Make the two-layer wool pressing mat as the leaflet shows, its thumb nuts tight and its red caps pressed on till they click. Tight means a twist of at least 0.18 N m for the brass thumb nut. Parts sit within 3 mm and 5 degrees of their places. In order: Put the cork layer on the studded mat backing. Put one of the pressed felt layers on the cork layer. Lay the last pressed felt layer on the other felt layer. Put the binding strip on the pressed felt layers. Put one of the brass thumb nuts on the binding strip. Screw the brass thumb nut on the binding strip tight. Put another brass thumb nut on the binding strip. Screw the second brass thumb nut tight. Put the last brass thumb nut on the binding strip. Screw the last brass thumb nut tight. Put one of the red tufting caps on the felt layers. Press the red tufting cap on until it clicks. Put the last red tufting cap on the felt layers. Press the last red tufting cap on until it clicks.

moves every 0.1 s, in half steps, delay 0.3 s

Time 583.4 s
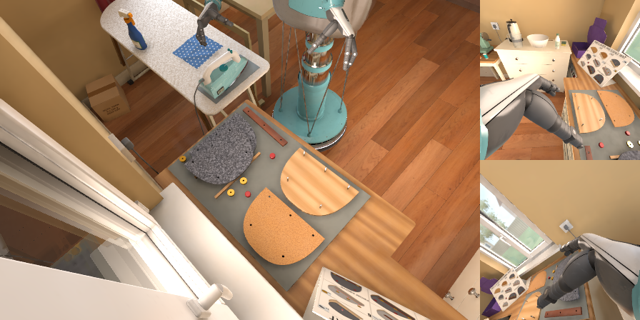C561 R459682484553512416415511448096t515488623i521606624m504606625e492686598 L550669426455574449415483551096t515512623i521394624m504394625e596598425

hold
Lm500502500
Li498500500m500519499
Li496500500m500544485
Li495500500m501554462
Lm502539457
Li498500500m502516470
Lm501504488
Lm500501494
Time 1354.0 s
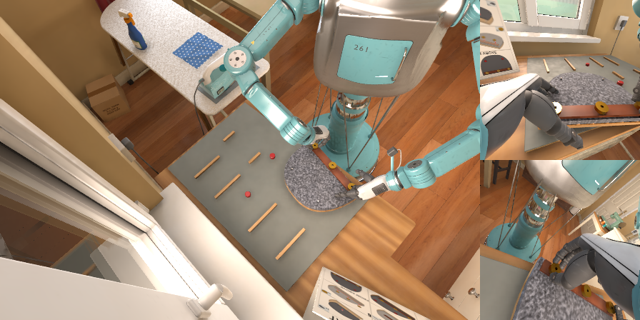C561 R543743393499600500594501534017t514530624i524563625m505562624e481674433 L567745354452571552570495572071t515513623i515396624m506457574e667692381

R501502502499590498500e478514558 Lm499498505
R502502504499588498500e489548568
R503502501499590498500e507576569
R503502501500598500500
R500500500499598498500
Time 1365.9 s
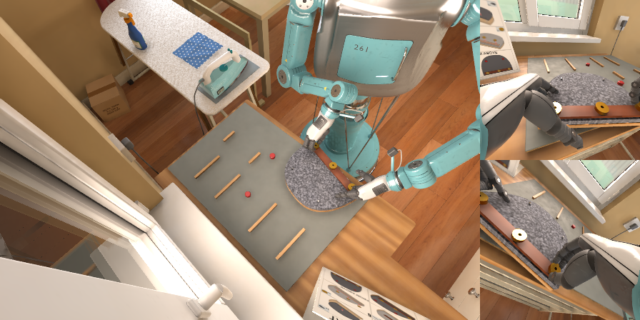C561 R543743394500600500417500444018t515530624i524563624m507562625e527723464 L567745354452571551570495572071t515513623i515396624m506457574e667691381

hold
hold
hold
hold
hold
Lm501499505
hold
hold
hold
hold
hold
Lm499499504
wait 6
Lm500499505
hold
hold
hold
hold
hold
Ri497487496
hold
hold
hold
hold
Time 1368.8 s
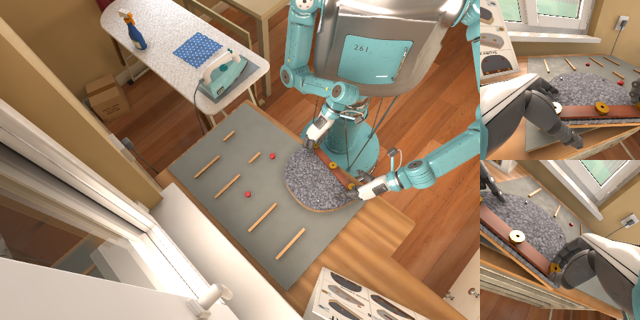C561 R543743394500600499415500447018t515530624i524563625m507562625e530724465 L567745354452571552570495572071t515513623i515396624m506457574e667692381

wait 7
Rt504515496i499493498m499494498
Rt501500500i500499500m500499500
Rt500499500i500501500m500501500
Rt500499500i500502500m500502500
Rt501499500i500502500m500503500
Rt501499500i500503500m500503500
Rt501495500i499506500m500506500
Rt500494500i499504500
Rt500497500i500503500m500504500
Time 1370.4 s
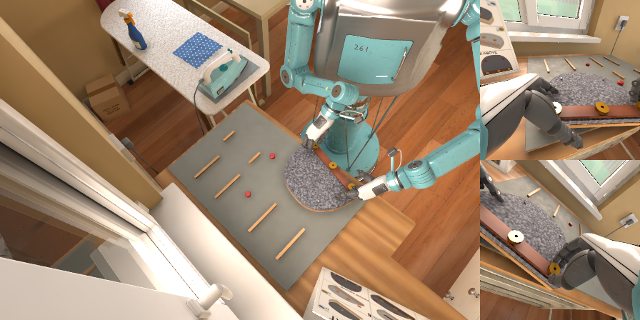C561 R543743394500600499415500448024t515526624i524566625m506565625e530724465 L567745354452571552570495572071t515513623i515396624m506457574e667692381

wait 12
Lm500498506
hold
hold
hold
Lm500499505
hold
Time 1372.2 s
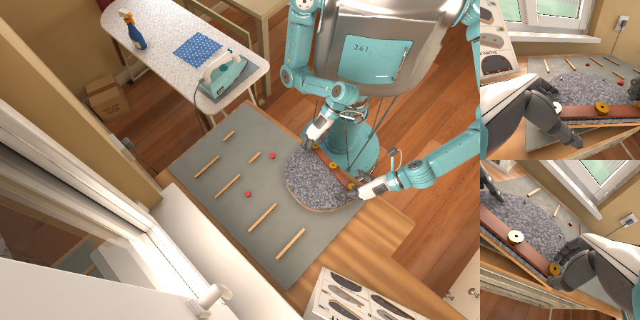C561 R543743394500600499415500448034t515522624i524571625m506571625e530724465 L567745354452571551570495572071t515513623i515396624m506457574e667691381

hold
hold
Lm499499505
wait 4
R499500498t500497500i500504500m500504500
R499498498
R499496498t500497500e509500500
R499492498e519502503
R499484498e530502504 L503514507m501499505
R499472498e542502501 L503504507
R501462497e556500499 L501484508
R500456500e562498496 L501462506
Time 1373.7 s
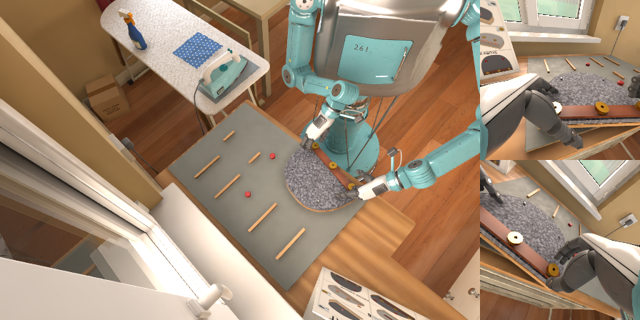C561 R543741394500600499415500448041t515519624i524575625m506575625e532724465 L567745354452571551570495572071t515513623i515396624m506457574e667691381

R500468500e545496497 L499446503m500500499
R501486502 L501448502m499501496
R500498500 L500468500
hold
L500500500m500500499
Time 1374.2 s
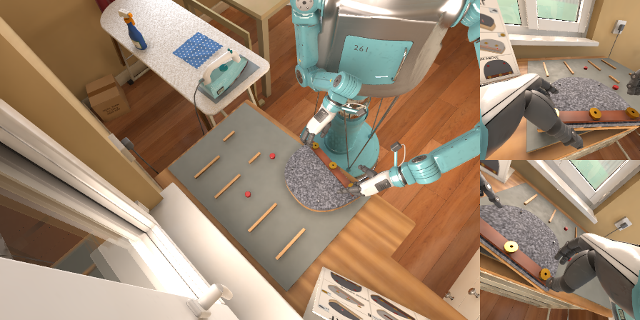C561 R543732394501600500415500448042t515519624i524575625m506575625e544724465 L567737355453571553570493571072t515513623i515396624m507456578e670688379

hold
hold
hold
hold
R499502503
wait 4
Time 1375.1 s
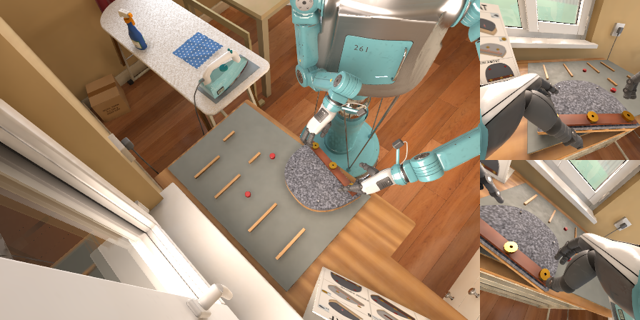C561 R543732394500600500415500448042t515519624i524575625m506575625e544724465 L567734355453570553570493571071t515513623i515396624m506457574e671686378

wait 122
Rt500495501i499506502m499493497
Rt500485502i496517502m499481485
Rt500476500i493522500m499471466
Rt500476498i493522497m500477460
Rt500484497m501490468
Rm501498487
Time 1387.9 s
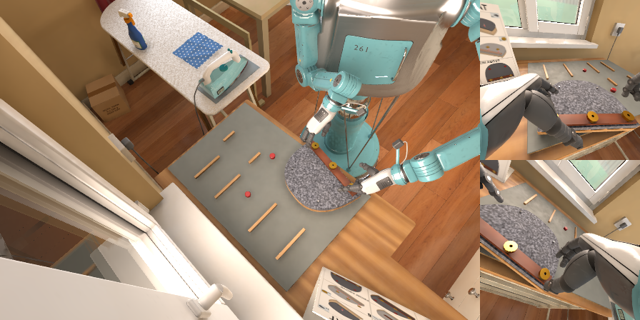C561 R543733394500600500415500448051t515508626i522588627m505560614e544724465 L567734355453570553570493571071t515513623i515396624m506457574e671686378

Ri499502499m501500494
Rm500500497
hold
hold
hold
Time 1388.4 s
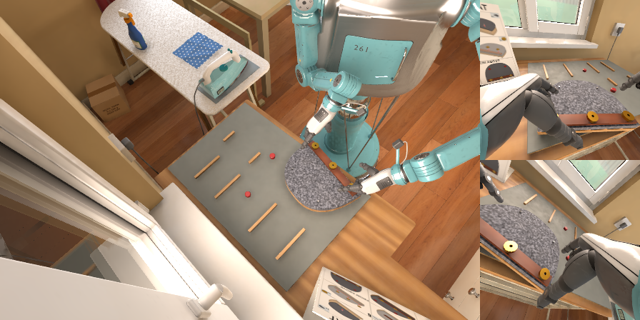C561 R543733394500600499415500448071t515488623i516605624m506543576e544724465 L567734355453570553570493571071t515513623i515396624m506457574e671686378

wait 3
R492498501496508500500t500505501i500489502e492500501
R479498503489516500500t500510502i500483502e482502508
R463498506477526502500t500512501i500484501e480504524
R451498509468536501500t500513500i500488500e485506540
R443496510461540500500t500510500i500488500
R437498511456540500500t500511500i500488500
